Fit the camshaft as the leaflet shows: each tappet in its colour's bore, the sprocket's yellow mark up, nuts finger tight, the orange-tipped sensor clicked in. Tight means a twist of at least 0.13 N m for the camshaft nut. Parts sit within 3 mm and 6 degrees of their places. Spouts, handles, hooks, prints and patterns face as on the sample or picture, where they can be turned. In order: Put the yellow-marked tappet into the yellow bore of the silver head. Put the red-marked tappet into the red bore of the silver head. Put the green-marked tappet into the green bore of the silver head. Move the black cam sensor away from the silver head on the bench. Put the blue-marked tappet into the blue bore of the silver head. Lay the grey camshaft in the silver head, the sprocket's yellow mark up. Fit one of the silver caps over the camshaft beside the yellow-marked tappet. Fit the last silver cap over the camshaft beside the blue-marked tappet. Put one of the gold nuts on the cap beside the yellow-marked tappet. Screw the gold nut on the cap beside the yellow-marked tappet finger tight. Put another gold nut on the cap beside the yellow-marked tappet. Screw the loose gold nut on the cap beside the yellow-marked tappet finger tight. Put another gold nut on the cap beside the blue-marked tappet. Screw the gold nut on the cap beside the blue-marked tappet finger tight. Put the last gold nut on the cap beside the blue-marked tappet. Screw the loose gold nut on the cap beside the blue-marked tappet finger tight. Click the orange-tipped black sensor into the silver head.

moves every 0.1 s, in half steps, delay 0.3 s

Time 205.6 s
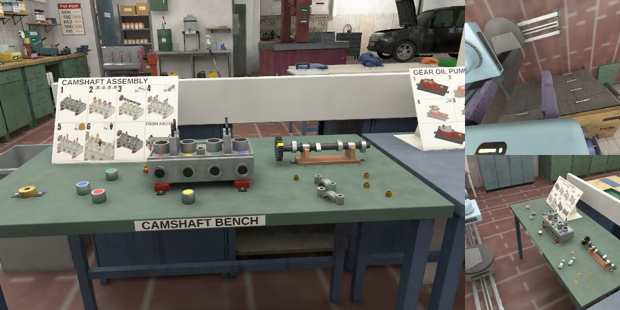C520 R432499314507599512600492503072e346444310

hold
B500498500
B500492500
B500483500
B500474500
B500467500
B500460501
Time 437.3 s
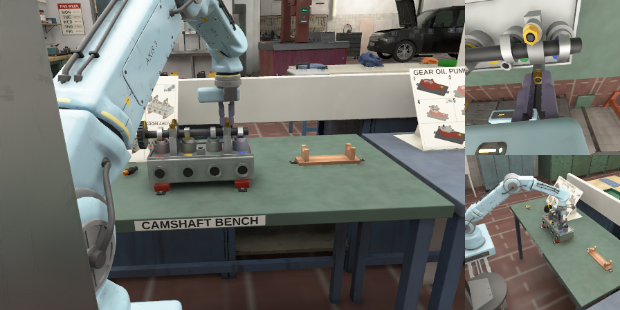C520 R495559467500600499600500507011e473483393

R497500499500534500500
hold
hold
R502502499500498500510
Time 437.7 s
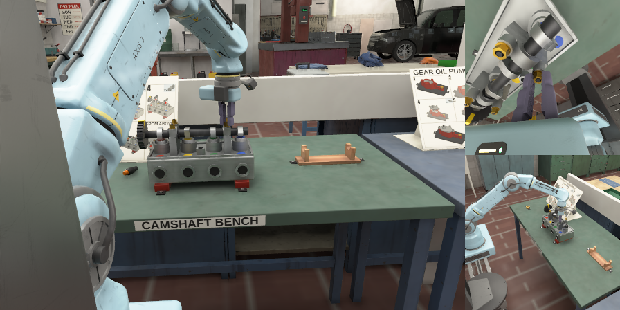C520 R495558466500600499585499447011e467482394

R504502498500492500508
R504500500500464500500e504502500
R504500505500432500500
R503500507500412500500
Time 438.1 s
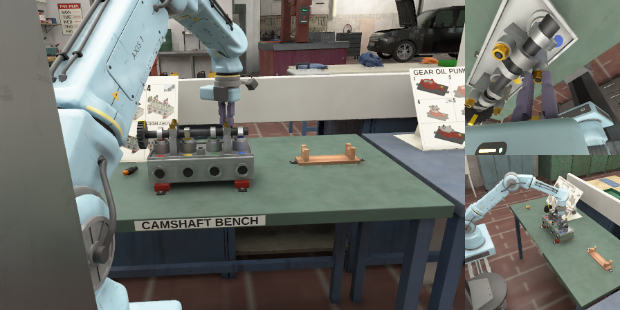C520 R495559466500600499585499447016e467482394

R503500507500402500500
R501500506500398500500
R497500508500394500500
R495500509500394500500
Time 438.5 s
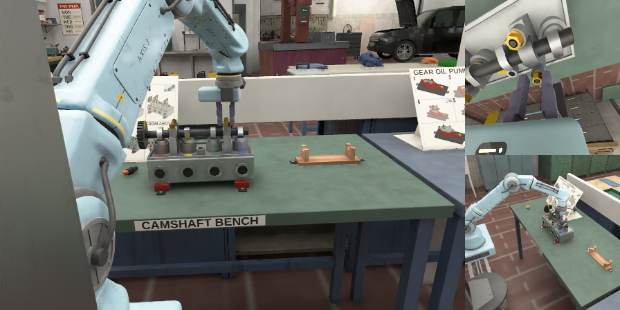C520 R496559467500600499600500497019e469483394

R494500507500394500500
R494500505500394500500e525506497
R493500503499394498500e527504497
R492500501499394498500
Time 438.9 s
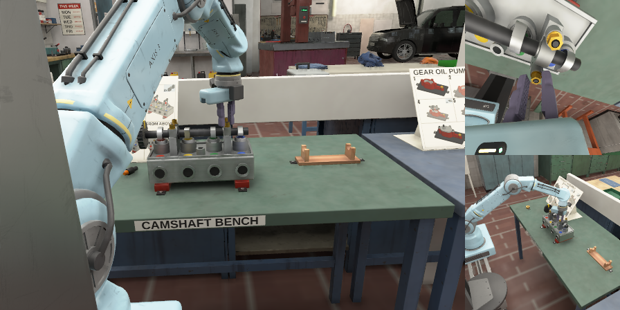C520 R495559469500600500572500570019e474484393

R491500500500394500500
R493500499500394500500
R492500497498394501500
R491500495498396501500
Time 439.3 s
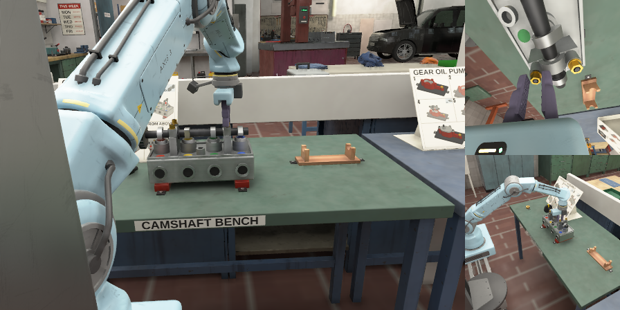C520 R493559469501600500499501600020e479485392

R493500494500394500500
R497500493500394500500e524500489
R497500493500394500500e525502488
R499500492500394500500e524502489
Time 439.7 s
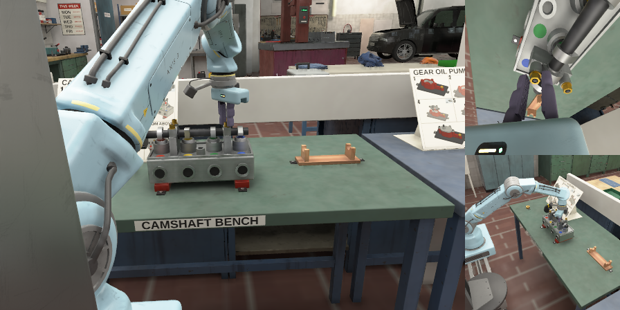C520 R492559469500600499428501569020e483485391

R499500492500394500500
R502500490500394500500
R503502492500398500500
R504500494500400500500
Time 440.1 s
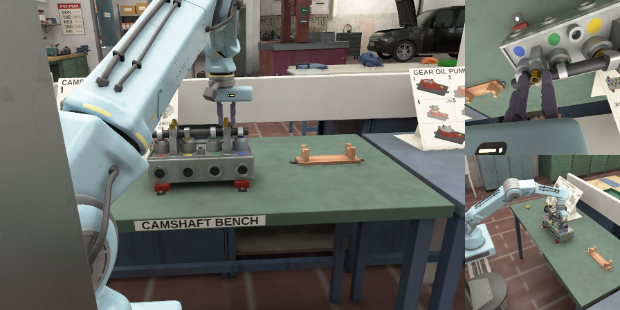C520 R491559467500600499400500495019e488485389

R506500495500398500500
R508500494500400500500e525508493
R507500497500400500500e525510493
R508500499500412500500e520510495
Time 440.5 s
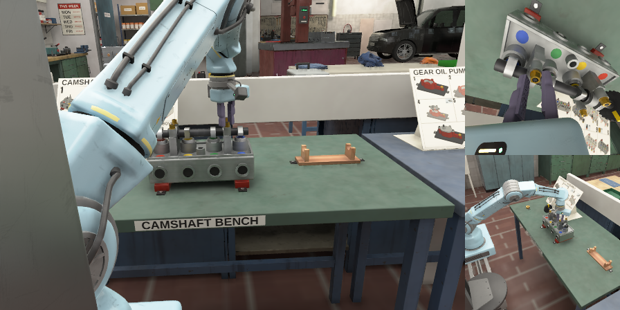C520 R492559466500600499433500426020e492486387

R504500498500450500500
hold
hold
hold
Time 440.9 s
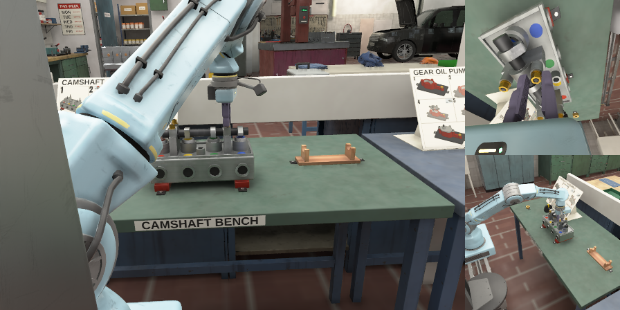C520 R493559465501600499494500400020e496487386

R500500504500500500487
R499500507500506500500
R498500505500542500500
R496500502500580500500
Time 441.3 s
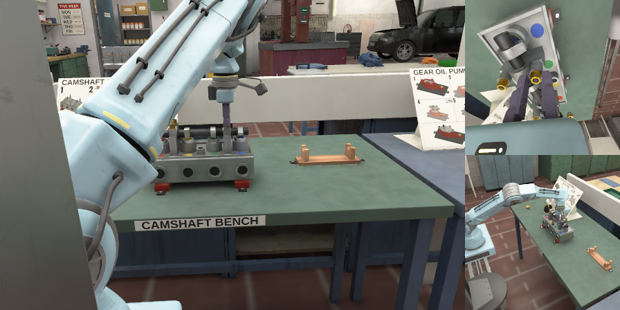C520 R493559465501600500496500400019e497488386

R496500502500596500500
R495500504500598500500
R495500504500602500500e485496505
R497500503500604500500
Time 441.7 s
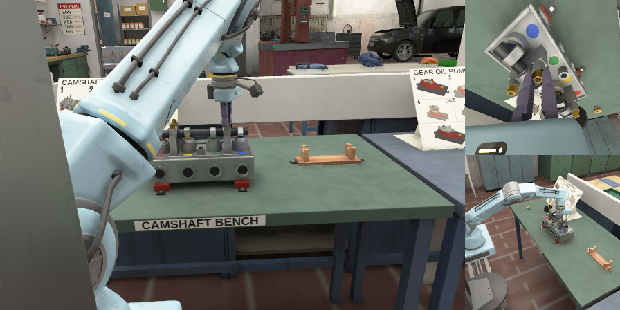C520 R493559466501600499466500406012e495487387

R498500505500604500500
R498500505500604500500
R500500504500604500500
R501500506500604500500
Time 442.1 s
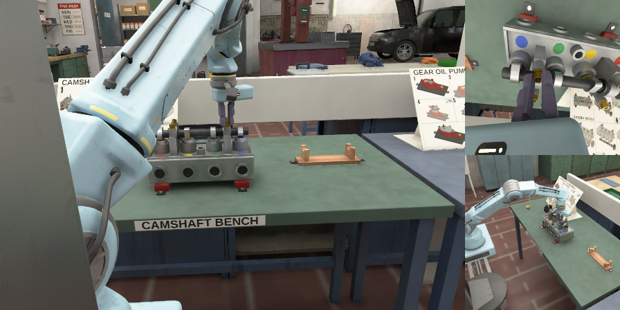C520 R492559467500600499406500465011e491486388

R502500505500604500500e484500507
R502500505500604500500
R502500504500604500500
R503500503500604500500
